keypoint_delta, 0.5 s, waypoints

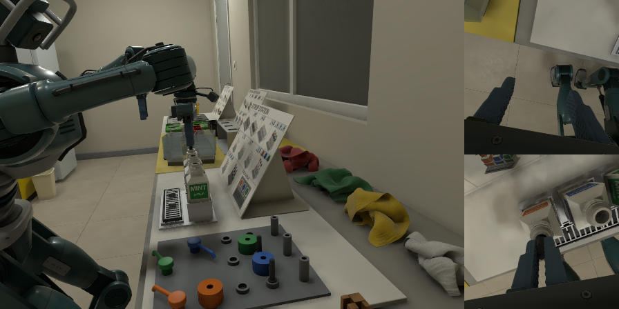R -139 202 940, 1 100 1, 1 1 -100, 9. L -329 140 1148, 1 100 0, 19 0 -98, 65. Base. Camera 392, -1 26 97, 100 5 0

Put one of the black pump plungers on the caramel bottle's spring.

R500500500500500511500500489
